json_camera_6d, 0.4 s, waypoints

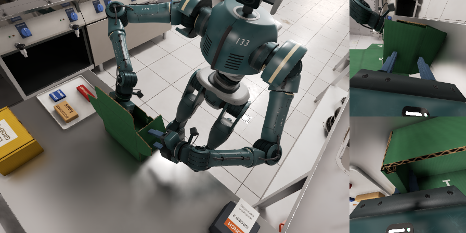R -260 17 924, -36 78 51, 75 57 -33, 9. L -77 84 788, -72 -23 65, 24 80 55, 56. Base. Camera 806, 13 -59 -79
{"right": {"position": [-0.260, 0.017, 0.924], "rotation": [0.548, -0.264, 0.794, 0.753, 0.568, -0.331], "gripper": 0.009}, "left": {"position": [-0.077, 0.084, 0.788], "rotation": [0.645, -0.556, 0.524, 0.243, 0.800, 0.548], "gripper": 0.056}, "base": [0.000, 0.000, 0.000]}

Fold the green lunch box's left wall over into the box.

{"right": {"position": [-0.259, 0.017, 0.924], "rotation": [0.547, -0.263, 0.795, 0.751, 0.574, -0.327], "gripper": 0.000}, "left": {"position": [-0.087, 0.085, 0.794], "rotation": [0.631, -0.508, 0.587, 0.233, 0.845, 0.481], "gripper": 0.073}, "base": [0.000, 0.000, 0.000]}
